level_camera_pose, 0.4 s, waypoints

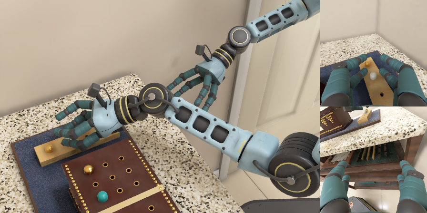R 80 775 837, -66 46 -60, -52 30 80, 112, tips 19 -66 131, 19 66 131, -19 66 131, -19 -66 131. L -207 670 620, -93 36 -4, -4 0 100, 27, tips 19 22 131, 19 -22 131, -19 -22 131, -19 21 131. Base. Camera 1545, 0 69 72, 100 -1 0
R520694459434546440448530580112t500500500i500500500m500500500r500500500 L448667405407536496496500600027t500500500i500500500m500500500r500500500 B500500500

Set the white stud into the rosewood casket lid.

L448672405407536496496500600028t500501500 B499500500
